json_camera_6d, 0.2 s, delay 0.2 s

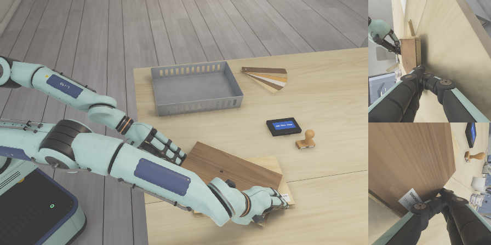R 248 248 827, 63 27 73, 63 -73 -27, 0, tips 0 30 169, 15 33 191, -15 33 191. L -38 120 967, 80 57 16, -49 49 72, 0, tips 0 -19 172, 15 -19 191, -15 -22 191. Camera 777, 1 -71 -70
{"right": {"position": [0.248, 0.248, 0.827], "rotation": [-0.460, -0.627, 0.629, 0.631, -0.729, -0.266], "gripper": 0.000, "thumb": [0.000, 0.030, 0.169], "index": [0.015, 0.033, 0.191], "middle": [-0.015, 0.033, 0.191]}, "left": {"position": [-0.038, 0.120, 0.967], "rotation": [-0.333, 0.655, -0.678, -0.495, 0.491, 0.717], "gripper": 0.000, "thumb": [0.000, -0.019, 0.172], "index": [0.015, -0.019, 0.191], "middle": [-0.015, -0.022, 0.191]}}

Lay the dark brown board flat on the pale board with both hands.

{"right": {"position": [0.264, 0.247, 0.831], "rotation": [-0.385, -0.652, 0.653, 0.659, -0.690, -0.299], "gripper": 0.000, "thumb": [0.000, 0.040, 0.161], "index": [0.015, 0.005, 0.184], "middle": [-0.015, 0.016, 0.187]}, "left": {"position": [-0.026, 0.136, 0.950], "rotation": [-0.240, 0.678, -0.695, -0.489, 0.534, 0.690], "gripper": 0.000, "thumb": [0.000, -0.043, 0.152], "index": [0.015, -0.016, 0.190], "middle": [-0.015, -0.019, 0.191]}}
